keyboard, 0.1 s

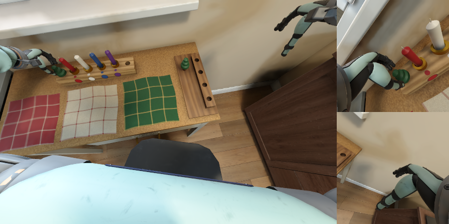R 330 275 315, 0 100 0, 12 0 99, 81, tips 13 -10 103, 18 89 104, 3 90 105. L -502 408 341, -2 100 3, 24 3 -97, 45, tips 13 -10 105, 18 -68 105, 3 -68 105. Base. Head 7 59. Camera 1259, -3 95 31, 100 3 0

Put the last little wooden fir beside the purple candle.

L> d2 r13 s6 z2
